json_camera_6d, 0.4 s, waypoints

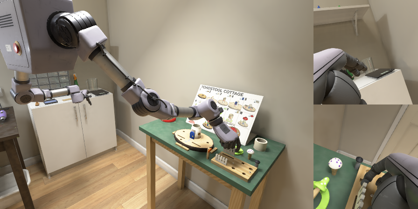R 352 209 811, 20 86 47, 57 29 -77, 34, tips 14 13 124, 23 78 126, 5 45 63, -12 42 56, -28 39 52. L -577 -54 1439, 11 44 89, 33 83 -45, 96, tips 15 12 123, 26 -105 124, 5 -106 125, -16 -106 122, -40 -102 103. Base. Camera 528, 1 -95 -33
{"right": {"position": [0.352, 0.209, 0.811], "rotation": [0.796, -0.419, 0.436, 0.573, 0.289, -0.767], "gripper": 0.034, "thumb": [0.014, 0.013, 0.124], "index": [0.023, 0.078, 0.126], "middle": [0.005, 0.045, 0.063], "ring": [-0.012, 0.042, 0.056], "little": [-0.028, 0.039, 0.052]}, "left": {"position": [-0.577, -0.054, 1.439], "rotation": [0.937, -0.346, 0.049, 0.330, 0.831, -0.449], "gripper": 0.096, "thumb": [0.015, 0.012, 0.123], "index": [0.026, -0.105, 0.124], "middle": [0.005, -0.106, 0.125], "ring": [-0.016, -0.106, 0.122], "little": [-0.040, -0.102, 0.103]}, "base": [0.000, 0.000, 0.000]}

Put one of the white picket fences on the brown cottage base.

{"right": {"position": [0.295, 0.159, 0.843], "rotation": [0.801, -0.416, 0.430, 0.565, 0.291, -0.772], "gripper": 0.018, "thumb": [0.016, 0.027, 0.122], "index": [0.022, 0.063, 0.123], "middle": [0.005, 0.045, 0.063], "ring": [-0.012, 0.042, 0.056], "little": [-0.027, 0.039, 0.052]}, "left": {"position": [-0.577, -0.054, 1.439], "rotation": [0.937, -0.346, 0.049, 0.330, 0.831, -0.449], "gripper": 0.096, "thumb": [0.015, 0.012, 0.123], "index": [0.026, -0.105, 0.124], "middle": [0.005, -0.106, 0.125], "ring": [-0.016, -0.106, 0.122], "little": [-0.040, -0.102, 0.103]}, "base": [0.000, 0.000, 0.000]}
